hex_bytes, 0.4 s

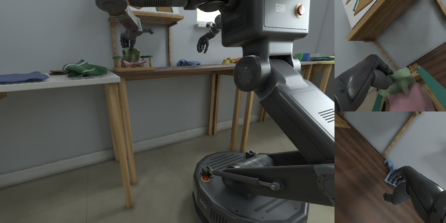R 265 -45 1273, -11 98 14, -61 -17 77, 38, tips 15 20 124, 21 73 125, 4 73 125, -12 74 122, -28 75 109. L -229 -65 1058, -26 78 57, 33 63 -71, 0, tips 14 -34 124, 20 -47 125, 4 -46 125, -12 -47 121, -28 -49 109. Base. Camera 848, -1 32 95, 100 3 0

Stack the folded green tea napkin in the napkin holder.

8008008008008008009B58008008008008008008008008008008008008008008007FE8DA7B3800800800FFF800800800800800800800800800800800800800800800800800800
